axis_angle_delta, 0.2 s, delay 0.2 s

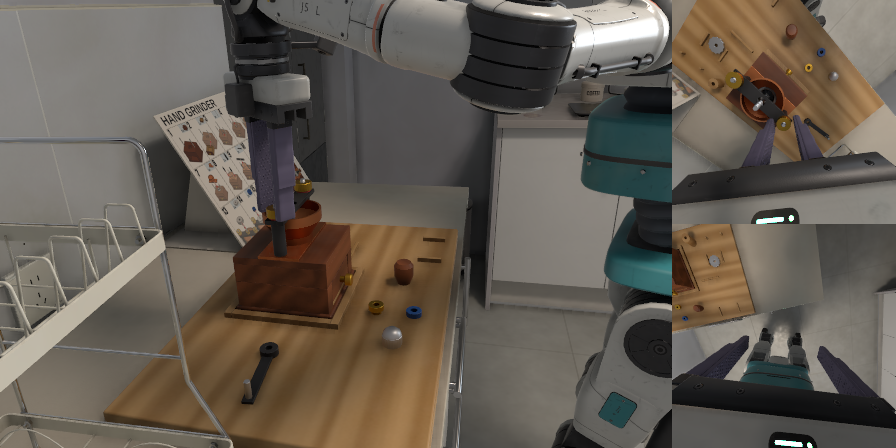R 305 7 347, 0 0 -100, 0 -100 0, 128. L 409 534 183, 1 1 -100, -95 30 0, 35. Base. Camera -36 998 415, 56 -74 -38, -81 -58 -5

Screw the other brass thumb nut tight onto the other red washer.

right position: 0.0 0.0 0.0
left position: 0.0 0.0 0.0; rotation: 0.00 0.00 1.00 50.9; gripper: 0.0
base: 0.0 0.0 0.0
